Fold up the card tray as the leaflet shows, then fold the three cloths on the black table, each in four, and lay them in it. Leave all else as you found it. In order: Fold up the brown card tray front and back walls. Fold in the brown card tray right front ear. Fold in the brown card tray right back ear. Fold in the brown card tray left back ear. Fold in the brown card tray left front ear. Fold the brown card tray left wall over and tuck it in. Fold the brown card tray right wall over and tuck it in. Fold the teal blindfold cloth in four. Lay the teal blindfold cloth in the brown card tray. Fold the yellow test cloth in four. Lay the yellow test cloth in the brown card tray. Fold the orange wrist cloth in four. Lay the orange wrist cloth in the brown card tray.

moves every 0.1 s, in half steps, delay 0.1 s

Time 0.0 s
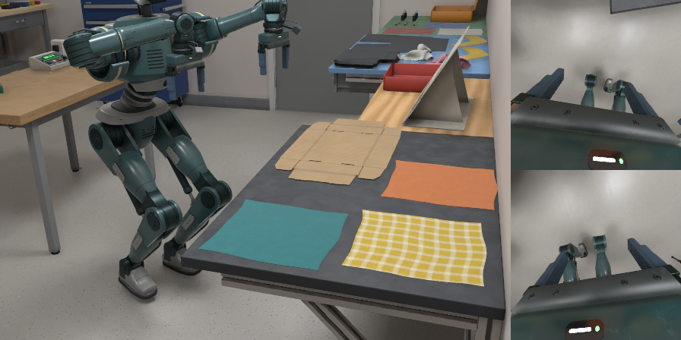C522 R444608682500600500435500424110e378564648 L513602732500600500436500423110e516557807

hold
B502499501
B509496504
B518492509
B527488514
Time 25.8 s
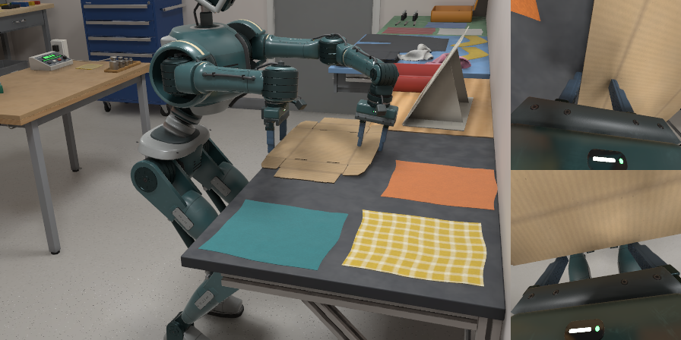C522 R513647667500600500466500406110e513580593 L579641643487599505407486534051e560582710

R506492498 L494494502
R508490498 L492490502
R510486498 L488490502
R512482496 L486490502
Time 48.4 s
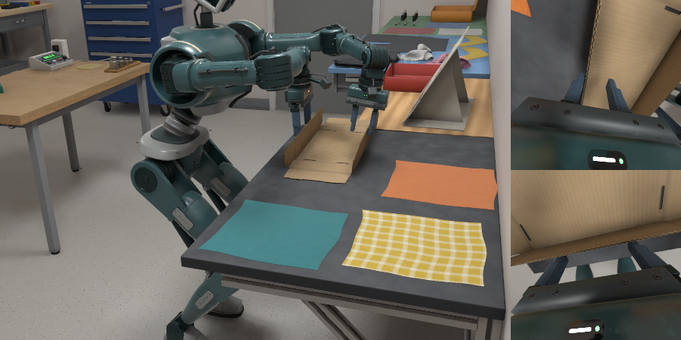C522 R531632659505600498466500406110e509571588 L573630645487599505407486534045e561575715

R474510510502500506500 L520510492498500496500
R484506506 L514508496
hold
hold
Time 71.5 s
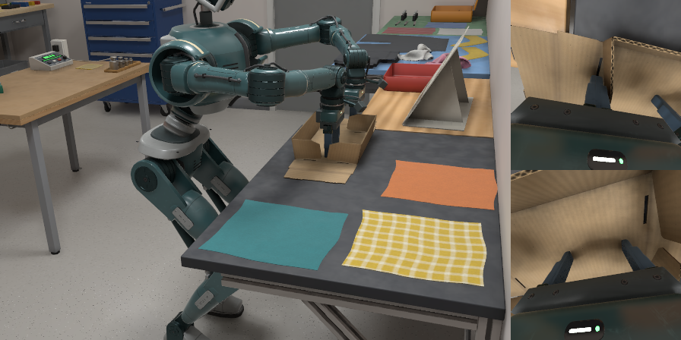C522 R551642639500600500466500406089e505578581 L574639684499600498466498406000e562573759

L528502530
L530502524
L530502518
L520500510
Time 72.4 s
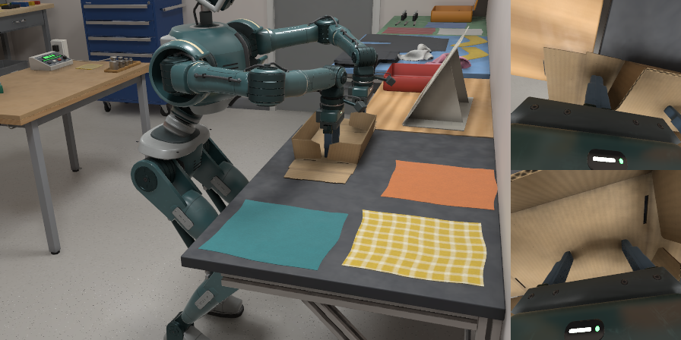C522 R551642639500600500466500406089e505578581 L582639692500600500466500406000e561574764

L457498558e475492560
L445498573
L445500575
L449500566
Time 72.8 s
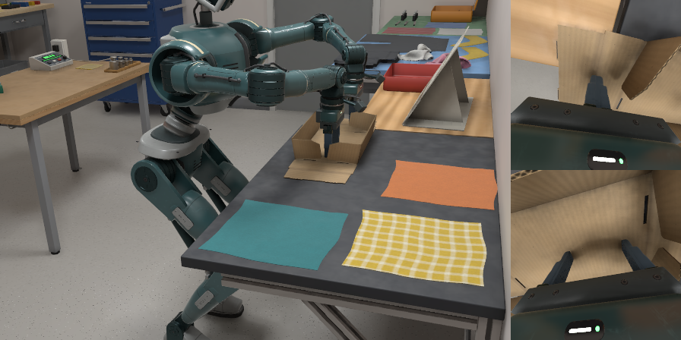C522 R551642639500600500466500406089e505578581 L574639702501600499466500406000e556573775

L451500560
L453500556
L449500554
L426500541
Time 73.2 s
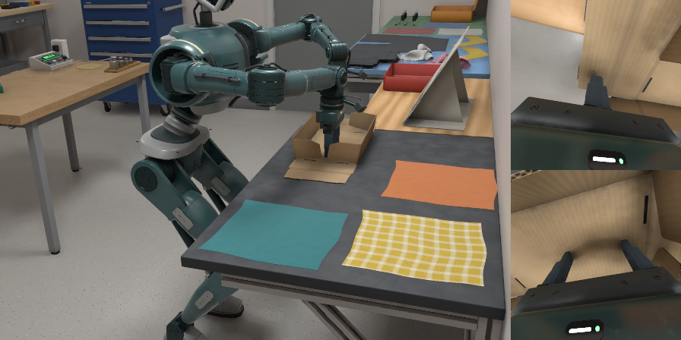C522 R551642639500600500466500406089e505578581 L563639715501600499466500406000e547575789

L408500521e470500530
L416502487
L442502453
L463504428
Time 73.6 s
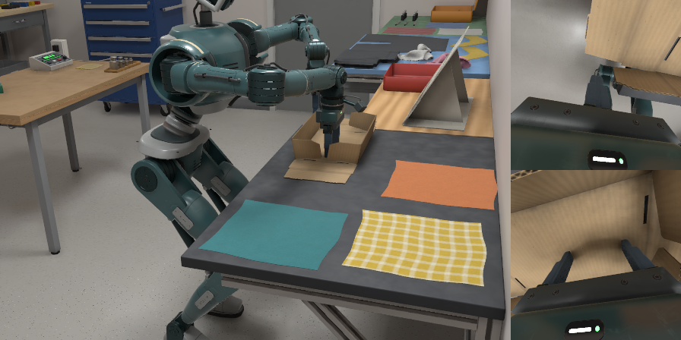C522 R551642639500600500466500406089e505578581 L546639720501600499466500406000e541575795

L477504424
L490502448
hold
hold
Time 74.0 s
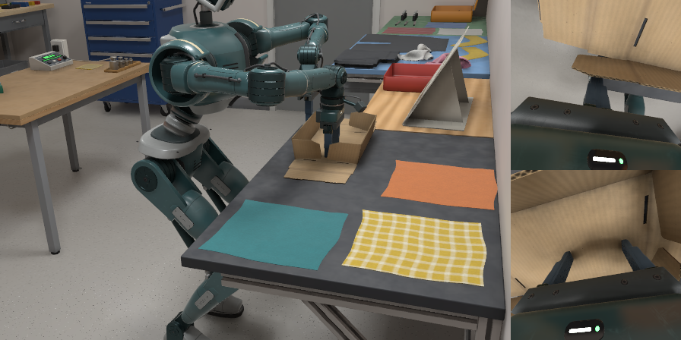C522 R551642639500600500466500406089e505578581 L540639706501600500466500406000e553574779

hold
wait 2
L502502500
L504502500
hold
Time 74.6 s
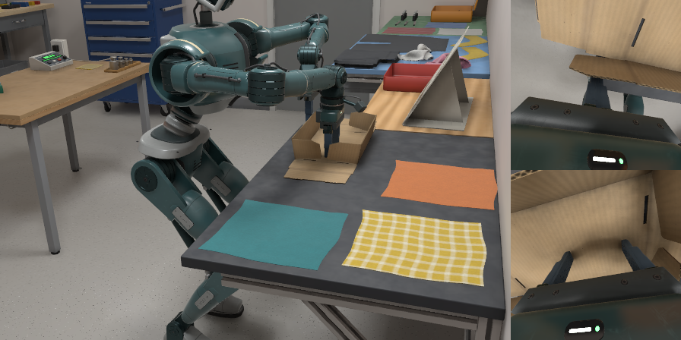C522 R551642639500600500466500406089e505578581 L540639706500600500466500406000e553574779

hold
hold
L522500504
L542500508
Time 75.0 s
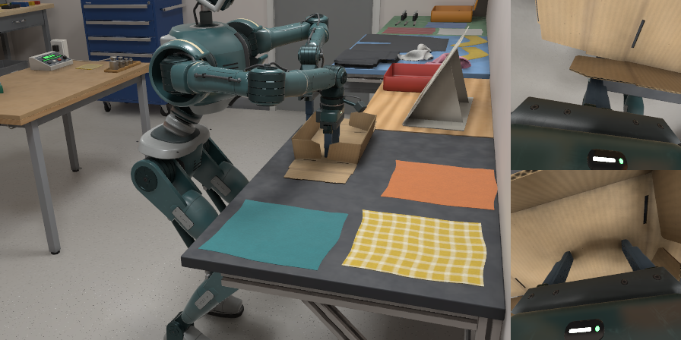C522 R551642639500600500466500406089e505578581 L541639706500600500466500406000e553574780

L548502506
L542502500e498494502
L538500494
L534500490
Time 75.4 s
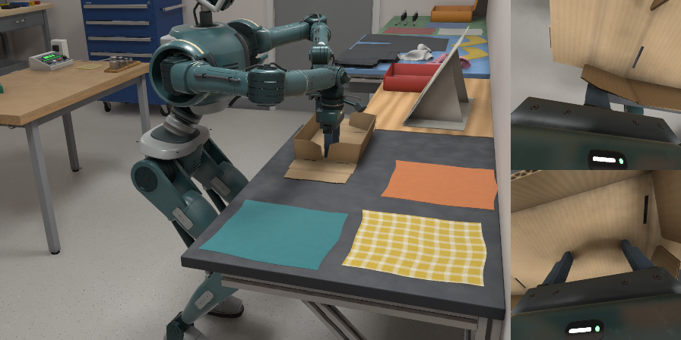C522 R551642639500600500466500406089e505578581 L550639707500600500466500406000e552574781

L532500486
L532502482
L530500474
L528500468
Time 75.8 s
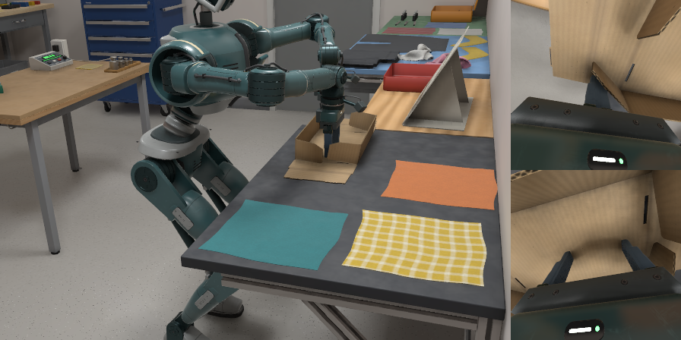C522 R551642639500600500466500406089e505579581 L557639704500600500466500406000e554573779

L524500464
L518502460
L510502456
L504502456
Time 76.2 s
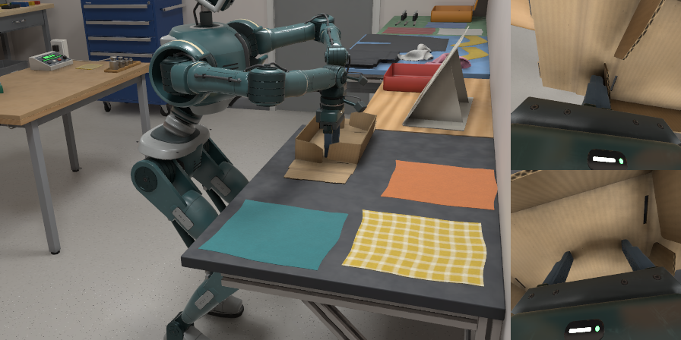C522 R551642639500600500466500406089e505579581 L561639696500600500466500406000e558573771

L498500458496500502500
L494500460492500504500
L488500464490500504500e506500482
L482500466488500504500e504500486
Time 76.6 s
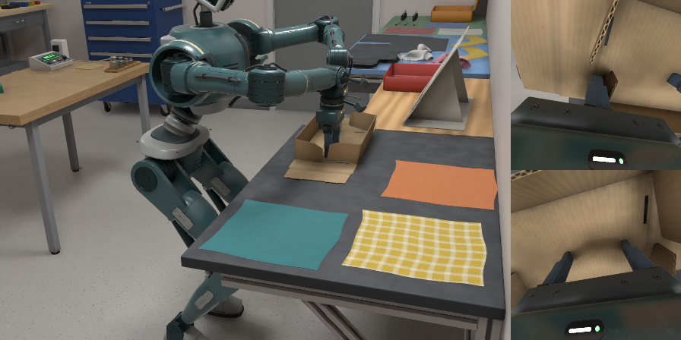C522 R551642639500600500466500406089e505579581 L560639687498600496466496406000e561574764

L478500470488500504500e502500496
L476502474488500504500
L476502480492500504500
L474500486494500504500
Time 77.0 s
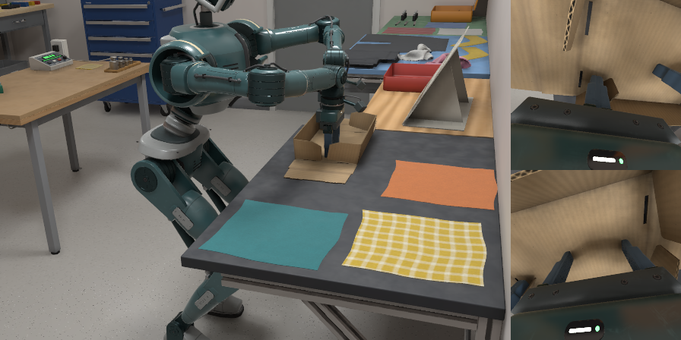C522 R551642639500600500466500406089e505579581 L555639681496599488466487407000e561574762

L478500490494500502500
L484500494
L492502496
hold
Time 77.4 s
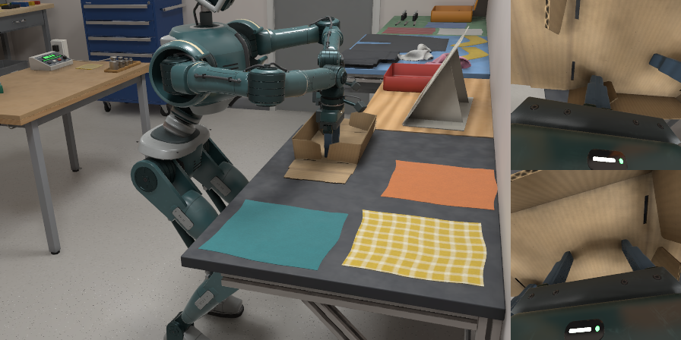C522 R551642639500600500466500406089e505579581 L551639679495599485466484407000e561574762

hold
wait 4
L504500502
L514500506502500500500
L528500512506500498500
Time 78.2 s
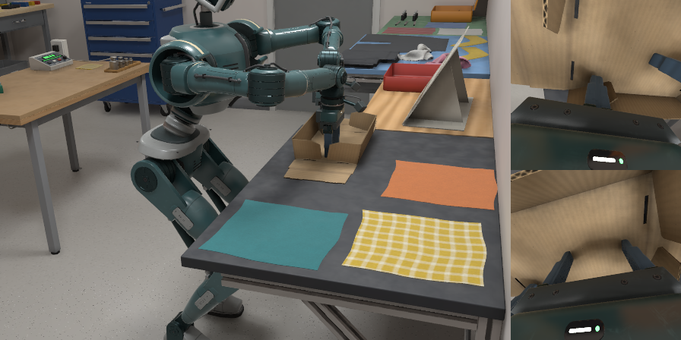C522 R551642639500600500466500406089e505579581 L551639679495599485466484407000e562575761

L536502520510500498500
L536502528512500496500
L530502534514500494500
L524500536514500494500
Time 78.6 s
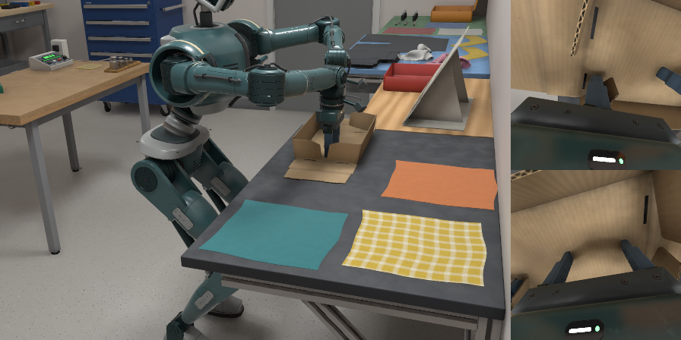C522 R551642639500600500466500406089e505579581 L558639684497600492466492406000e561574762

L516500538510500496500
L510500538508500498500
L504502538
L498502540
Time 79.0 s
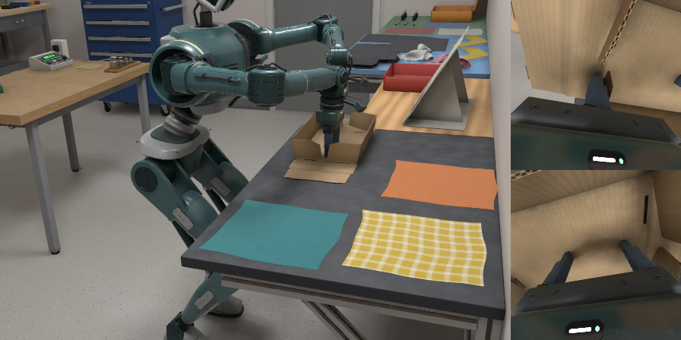C522 R551642639500600500466500406089e505579581 L561639692500600499466499406000e560573766

L494500538
L490500532e484494532
Re500498500 L494500520
hold
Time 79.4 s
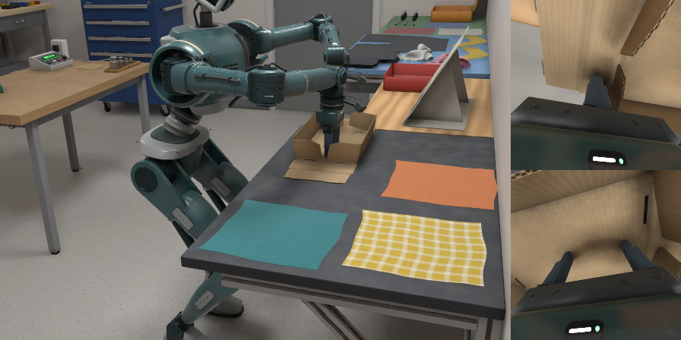C522 R551642639500600500466500406089e504579581 L560639700500600499466499406000e557573774

hold
hold
L516496520490500504510
L532488540480500508520
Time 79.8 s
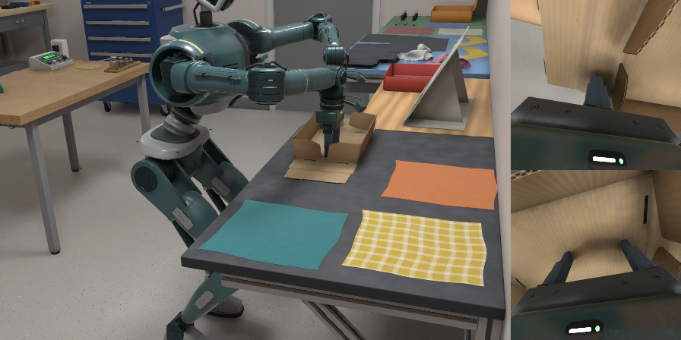C522 R551642639500600500466500406089e505578581 L560639700499600499466499406000e556572774

L540484550474498508500
L538486546472500508516
L534492538472500510500
L530498532474500510506
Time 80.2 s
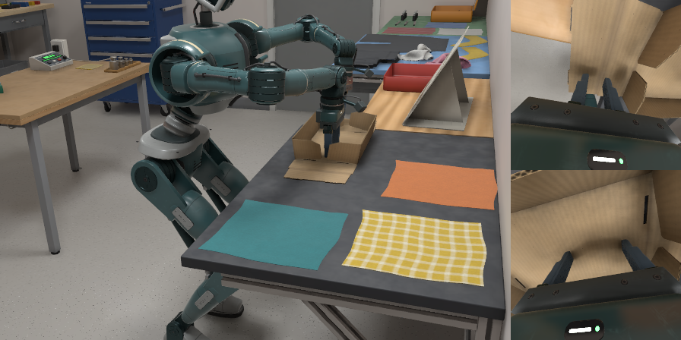C522 R551642639500600500466500406089e505578581 L568636710493598480467478408027e546576790

L526500526474500510500
L524500526474500510507
L524500526474500510500
L524500524476500508500
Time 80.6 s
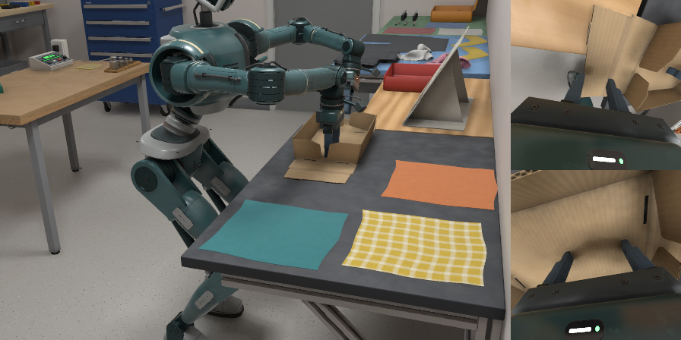C522 R551642639500600500466500406089e505578581 L573636716486591461469459414040e538579798

L514508508480500506500
L502520494486500506505
L496526486488500504500
L494524484490500504500
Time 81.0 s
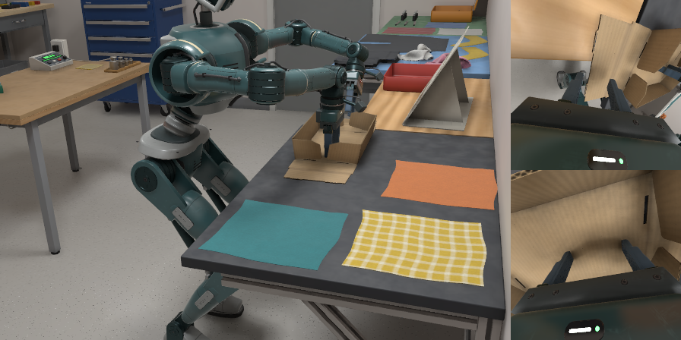C522 R551642639500600500466500406089e505578581 L575638717482584449471446421045e535581800

L494520486
L496516486
L496514486
L496512488
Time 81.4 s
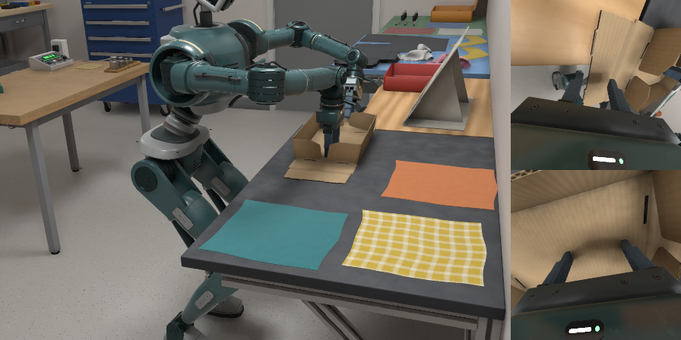C522 R551642639500600500466500406089e505578581 L574642714481582446472443423045e536582799

L498508492
hold
L502500500
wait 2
L500498494
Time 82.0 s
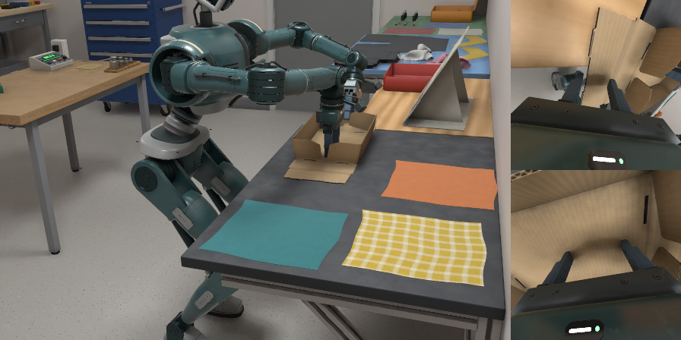C522 R551642639500600500466500406089e505578581 L574643713481582446472443423045e537583799

L498494490
L498490492
L500488498498500500497
L500484498
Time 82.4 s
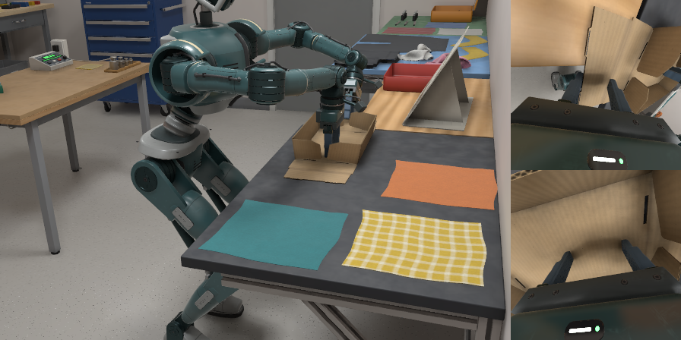C522 R551642639500600500466500406089e505578581 L573642712481582447472443423046e537582798

L500480496
L500478496
L498476496500500500496
L498474494
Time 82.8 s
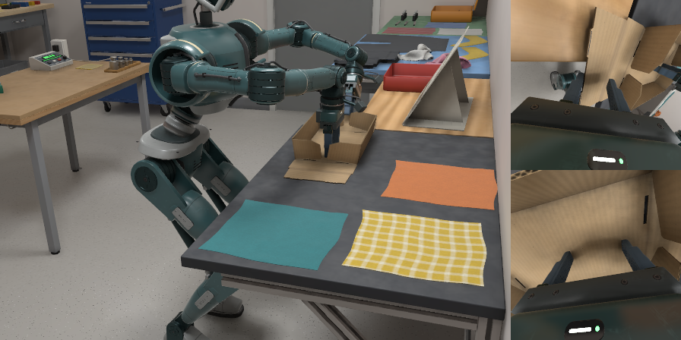C522 R551642639500600500466500406089e505578581 L573638712481582446472443423042e537582799

L498472492500500502497
Re498506500 L498470492e504486498
L498468488500500500497
L496466486506500498500
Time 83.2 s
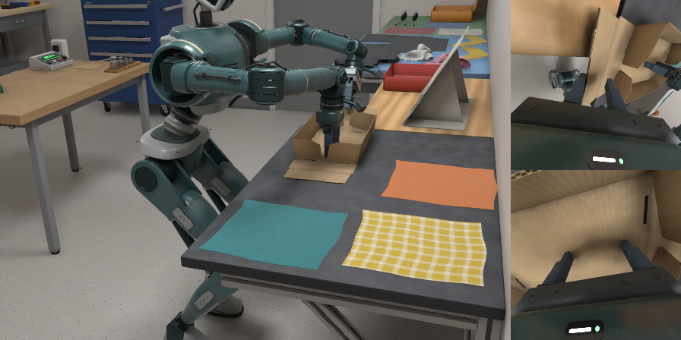C522 R551642639500600500466500406089e505578581 L573632711481582446472443423036e537580799

L496468484510500496497
L494466480514500496500
L494466476514500496500
L492468472514500494500
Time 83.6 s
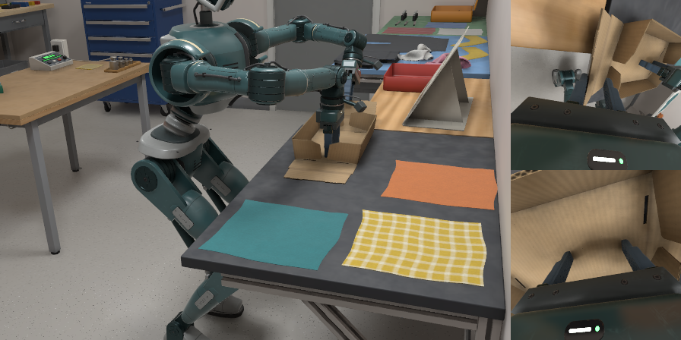C522 R551642639500600500466500406089e505578581 L572625707483586451471448419031e539577797

L490470468514500494500
L488472464514500496500
L488474462514502496500
L488478460514502494500
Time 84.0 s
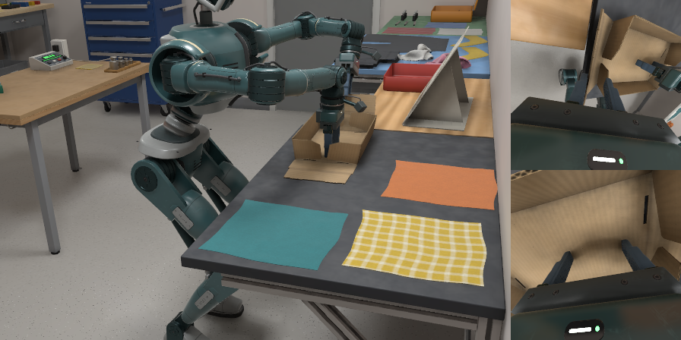C522 R551642639500600500466500406089e505578581 L569618701486591461470458414031e545573790

L488482460514500494500
L486486458514500496500e528468452
L488490460512500496500
L488494464510500498500
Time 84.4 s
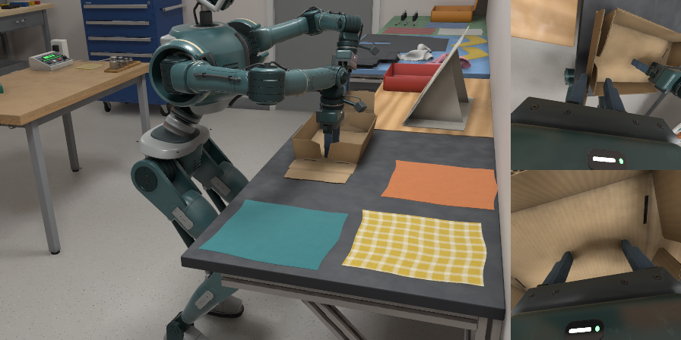C522 R551642639500600500466500406089e505578581 L566614693490595471468469411031e552568781

L490496468506500498500
L490498470
L492500472
L494500482
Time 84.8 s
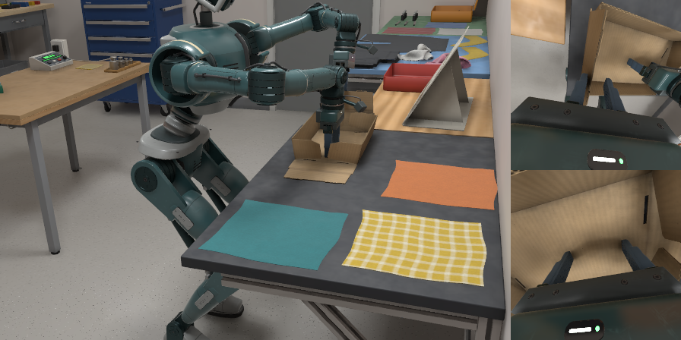C522 R551642639500600500466500406089e505578581 L564612686492597476467474409031e555564773

hold
hold
L496504488
L492506478
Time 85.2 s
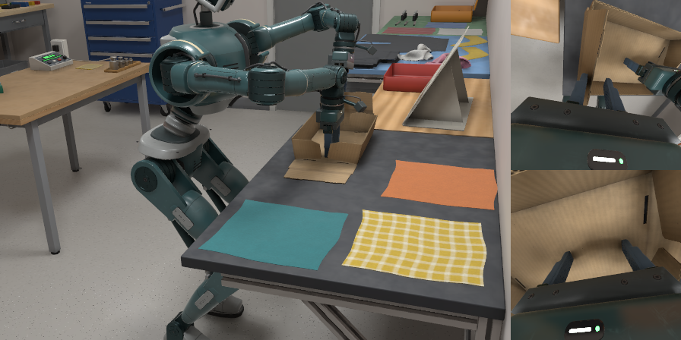C522 R551642639500600500466500406089e505578581 L563612684492597476467474409031e556564771

L492508476
L494508482
L494508482
L494510482
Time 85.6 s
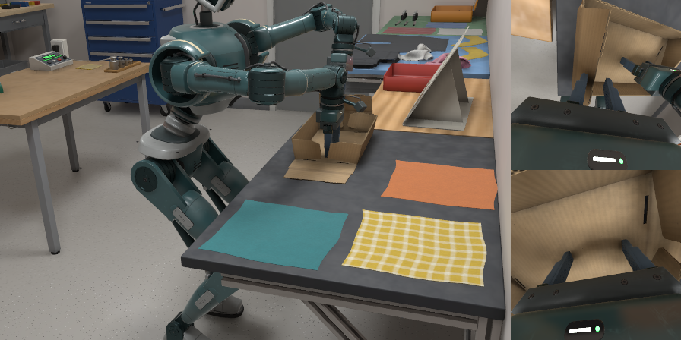C522 R551642639500600500466500406089e505578581 L561613680492597476467474409031e558563768

L494512482
L494514484
L496516486
L496518486
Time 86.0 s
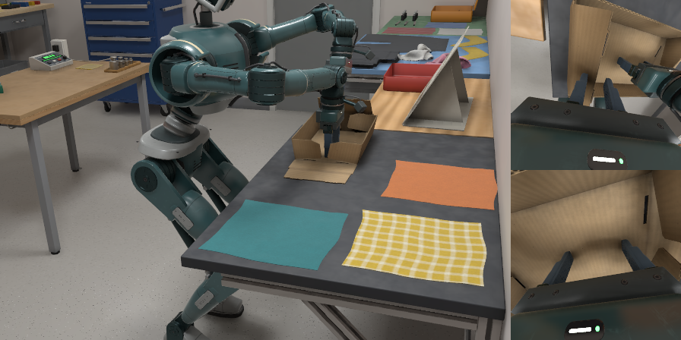C522 R551642639500600500466500406089e505578581 L560615676492597476467474409031e559564765

L496520488
L496520490
L496522492
L498522492e502498494
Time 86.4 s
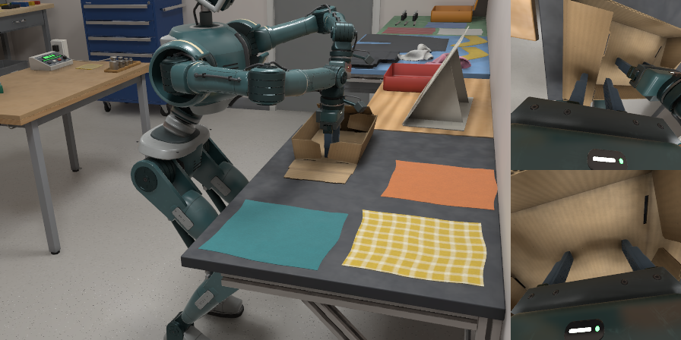C522 R551642639500600500466500406089e505578581 L559618673492597475467474409030e560565762

L498520494e502500494
L500518498
L500516498
L500516500
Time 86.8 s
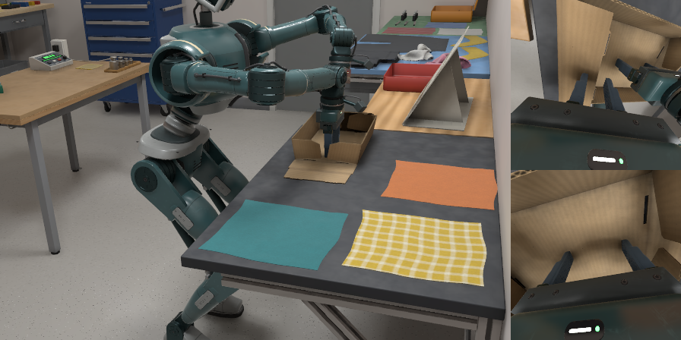C522 R551642639500600500466500406089e505578581 L559621672492597475467474409030e560565761

L500512500
hold
hold
L502508506500500502494
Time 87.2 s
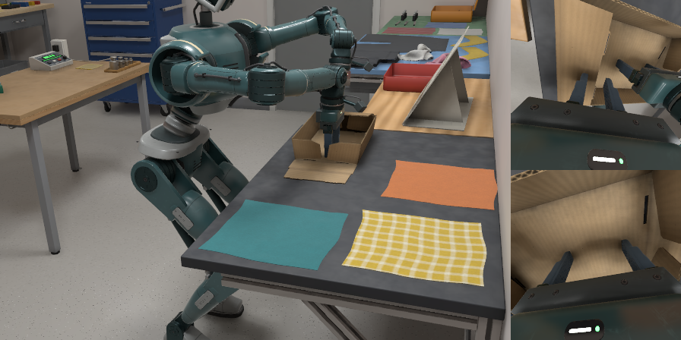C522 R551642639500600500466500406089e505578581 L559623672492597475467474409030e561566760

L504512510
L504512510504500500494
L504514512508500498500
L504512512514500496494
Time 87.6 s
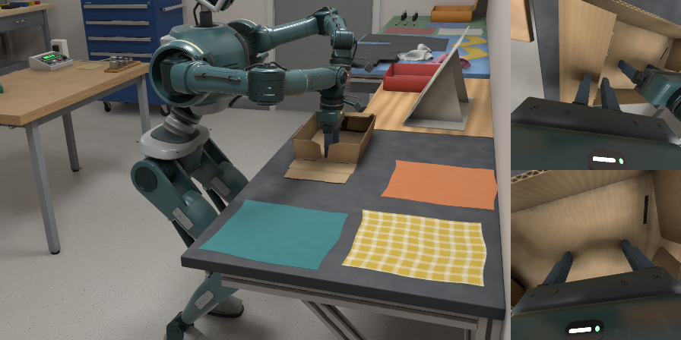C522 R551642639500600500466500406089e505578581 L559623673492597476467475409019e560566761

L504512514518500494500
L504510510520500494496
L502510506522500494500
L502508502522500494497
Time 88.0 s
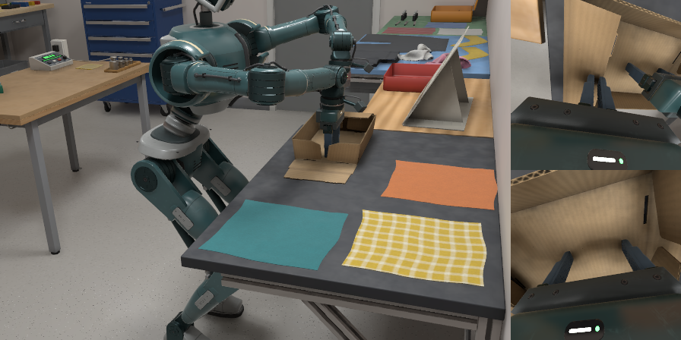C522 R551642639500600500466500406089e505578581 L560625675496599487466486407007e561564757

L500508502520500494500
L500506502520500494500
L500504500518500494500
L500504500512500496500
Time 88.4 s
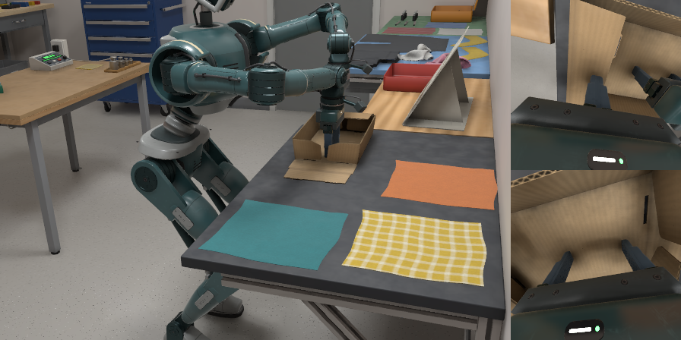C522 R551642639500600500466500406089e505578581 L560626675501600501466501406000e562561749

hold
hold
L502502504500500500509
L504502508500500502514
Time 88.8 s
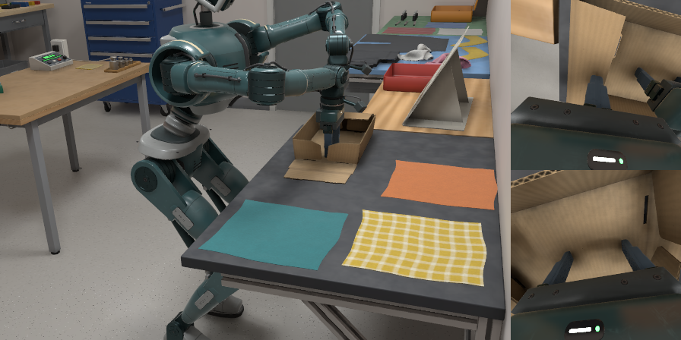C522 R551642639500600500466500406089e505578581 L560626675503600506466507406000e562560746

L504502510
L504504508500500500512
L504502508
L504502506500500500507e498494506
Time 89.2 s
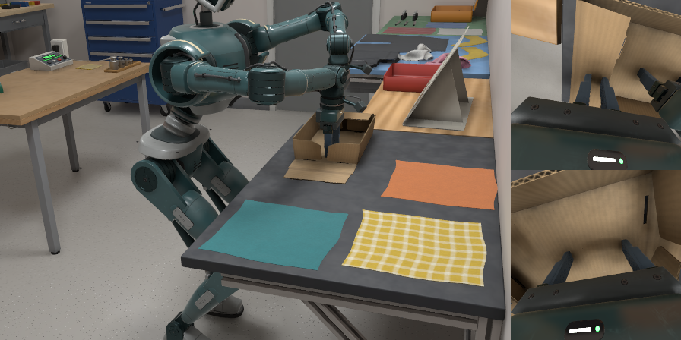C522 R551642639500600500466500406089e505578581 L560626677503600506466507406021e562560748

L504502508
L504502508500500500507
L504502508
L504502508502500500507
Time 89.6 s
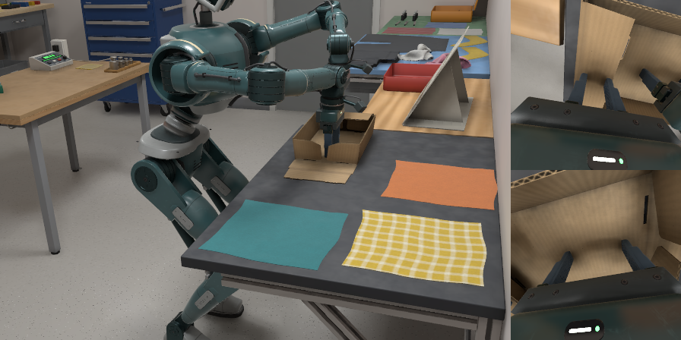C522 R551642639500600500466500406089e505578581 L561626679503600506466507406035e562560750

L504502508
L504500508500500500507
L504500508
L504502508500500500506
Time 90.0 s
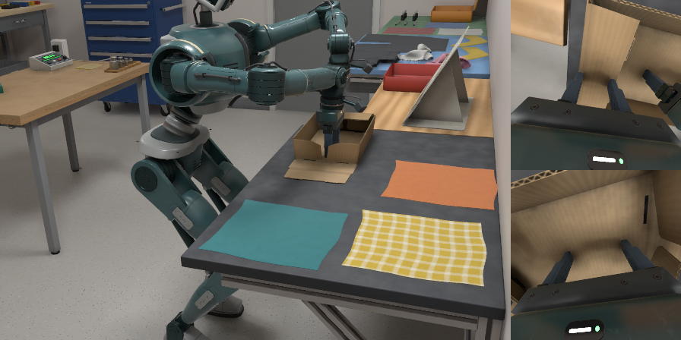C522 R551642639500600500466500406089e505578581 L562626680503600506466507406049e561560751

L504502508
L502502506
L502502504
hold
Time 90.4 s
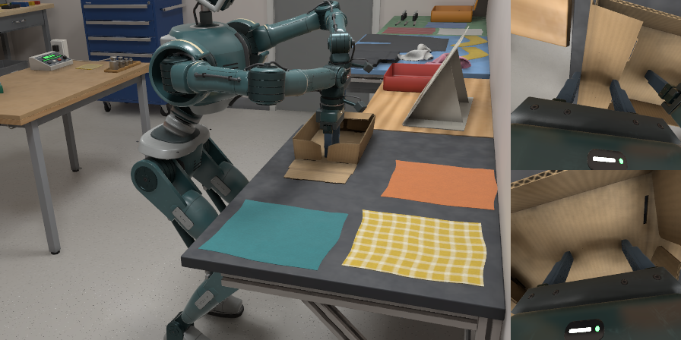C522 R551642639500600500466500406089e505578581 L562625682503600506466507406055e561560753

hold
hold
L500508500500500502500
L500512500498500502497
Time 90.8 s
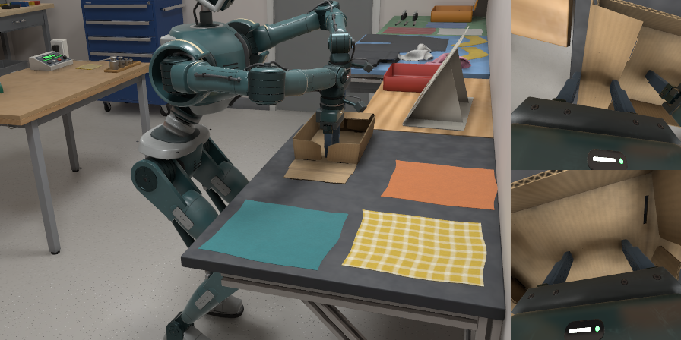C522 R551642639500600500466500406089e505578581 L562625682503600506466507406055e561560753

L502516502496500502500
L502518502496500502497
L502526502496500502500
L502532502496500504494
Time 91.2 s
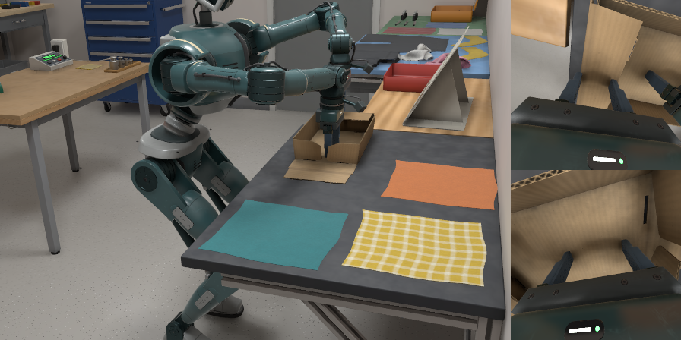C522 R551642639501600500466500406089e505578581 L562626682502600504466504406050e561561754

L502540502494500504500
L502546504494500504494
L502554506
L502560506496500506494
